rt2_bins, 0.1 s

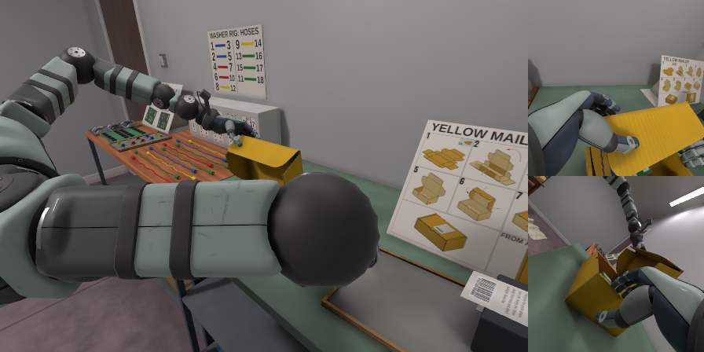R 499 -151 924, 9 56 -82, 12 82 57, 46, tips 13 11 105, 18 68 105, 4 70 105, -11 68 102. L 575 74 1065, -4 -85 -53, -99 -4 14, 51, tips 15 -6 105, 17 -71 105, 3 -70 105, -10 -71 102. Base. Camera 109 -563 1317, 57 71 -41, 76 -65 -6

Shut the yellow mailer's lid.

0 128 128 128 128 128 128 158 128 128 128 128 128 128 128 128 128 128 128 128 122 127 124 129 115 128 97 128 128 128 128 128 128 128 128 128 128 128 128 128 128 128
